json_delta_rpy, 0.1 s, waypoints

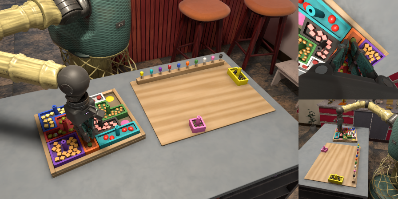R 607 -527 73, 0 -1 -100, 6 -100 1, 9. Base. Camera 1127 -778 748, -49 53 -69, 73 69 2

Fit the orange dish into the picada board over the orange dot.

{"arm": {"position": {"x": -0.2, "y": 0.2, "z": -0.6}, "rotation": {"roll": -0.1, "pitch": 0.1, "yaw": -0.5}, "grip": 0.28}}
